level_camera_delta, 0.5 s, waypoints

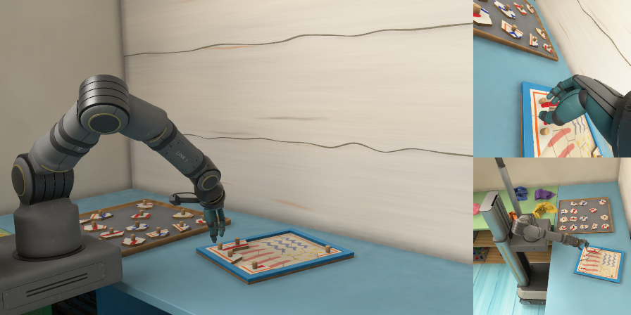R -65 406 1317, 5 100 7, 19 -7 98, 26, tips 13 20 104, 18 59 105, 3 58 105. Base. Camera 1228, -1 16 99, 100 3 0

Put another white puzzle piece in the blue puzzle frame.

R339499619495424502499t500500500i500500500m500500500 B500500500
